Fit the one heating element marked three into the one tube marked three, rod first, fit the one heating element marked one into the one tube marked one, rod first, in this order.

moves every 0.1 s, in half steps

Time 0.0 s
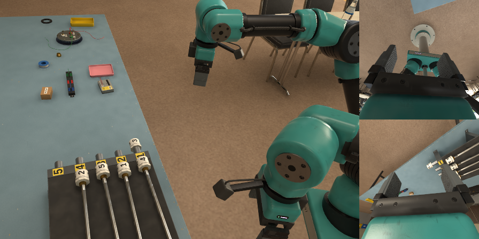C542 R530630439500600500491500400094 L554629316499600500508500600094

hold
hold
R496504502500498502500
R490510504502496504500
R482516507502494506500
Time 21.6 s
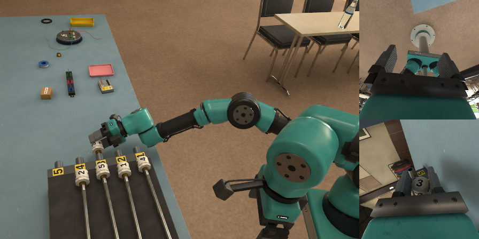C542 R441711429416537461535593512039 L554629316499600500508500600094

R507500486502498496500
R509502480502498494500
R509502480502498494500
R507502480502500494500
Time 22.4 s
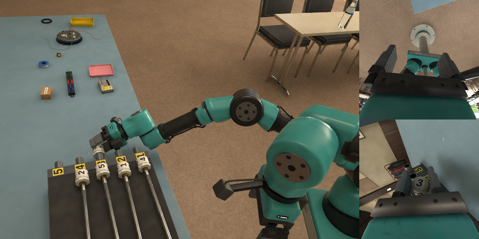C542 R443711425418542461540591514039 L554629316499600500508500600094

hold
R502502494 L500500500
R502502494500498500507
R502502496
R500502498500500500517
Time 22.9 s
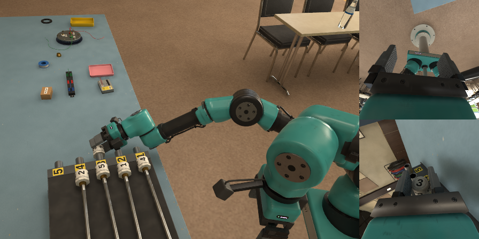C542 R443711425418542461539591514039 L554629316499600500508500600094

hold
hold
R500500502 L500500500
R502498502
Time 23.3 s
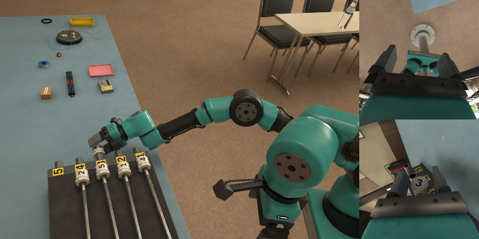C542 R443711424418542461540591514056 L554629316499600500508500600094

R508496506
R516490511
R531480519
R541466525500500500495
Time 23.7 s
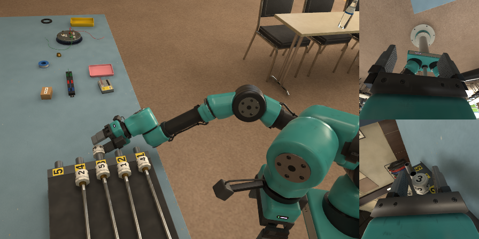C542 R447709427418542461539591514056 L554630316499600500508500600094

R541446525
R531434519500500500493
R518416511
R508406504500498498493
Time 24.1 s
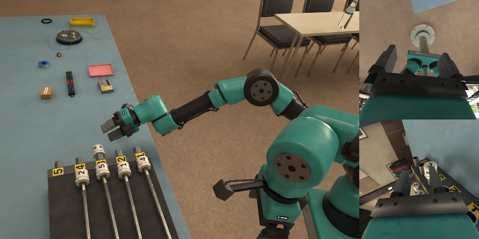C542 R454695431418541461539591514044 L554629316499600500508500600094

R502398502
R500408502500500500496
R500430500
R500458500
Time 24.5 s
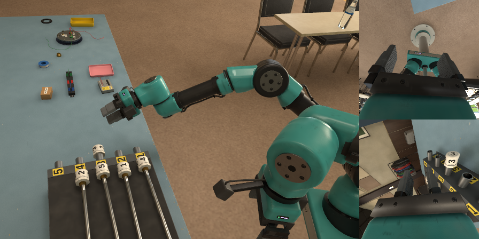C542 R454677431418542461539591514032 L554629316499600500508500600094

R500482500
R500492500
hold
hold
hold
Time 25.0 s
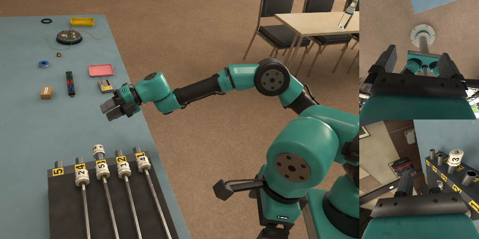C542 R454673431418542461539591514032 L554629316499600500508500600094

hold
R496498500500502500500
R490496498502506502500
R486492497504508504500
R482490497506512504500
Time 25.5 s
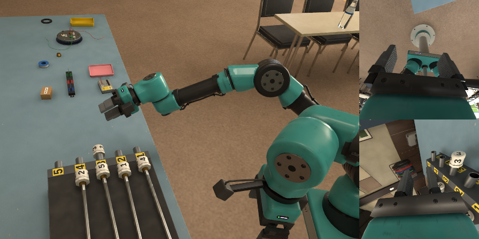C542 R452672431416541464539591514032 L554629316499600500508500600094

R478488499508516502500
R476488495510518502500
R476490495512520500500
R478492489512522496500
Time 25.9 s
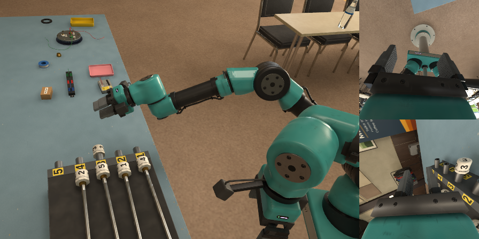C542 R447670430412542478540590516032 L554629316499600500508500600094

R484496487512524494500
R489500480514524490500
R497506476513524484500
R505514468511522478500
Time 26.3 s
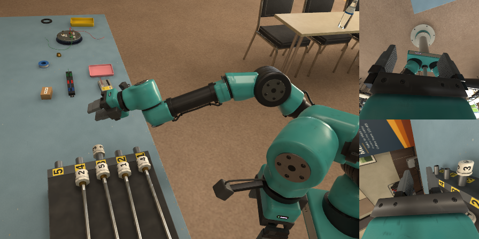C542 R445669427413550498549586516032 L554629316499600500508500600094

R516522455511520472500
R526528447511516468500
R536530441509512464500
R546534430507506460500
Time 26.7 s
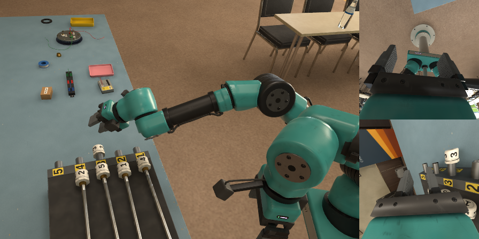C542 R450675416428568512569571515032 L554629316499600500508500600094

R555532420504502458500
R561532416502498458500
R565530412500494456500
R567526410498490456500
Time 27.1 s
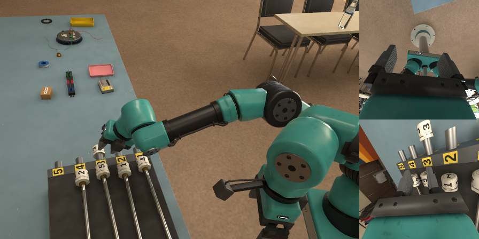C542 R462682398451587513587546517032 L554629316499600500508500600094

R567522412497486460500
R565516420497486464500
R561512422495486466500
R554508432495486470500
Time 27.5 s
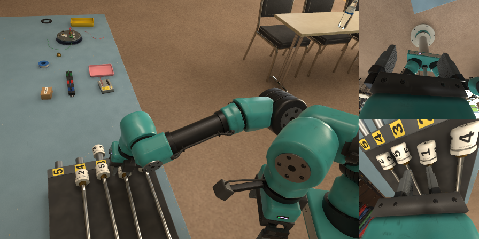C542 R476685380475597506594522525032 L554629316499600500508500600094

R546506446495486474500
R538504457495488480500
R525500469495492486500
R513500484
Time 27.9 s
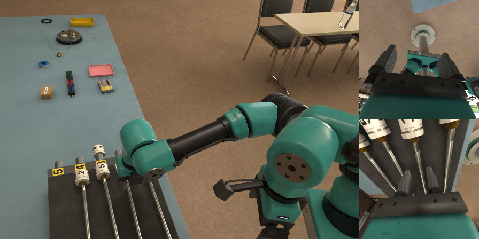C542 R484686370490599502594509533032 L554629316499600500508500600094

R506500494
hold
hold
hold
R500508500
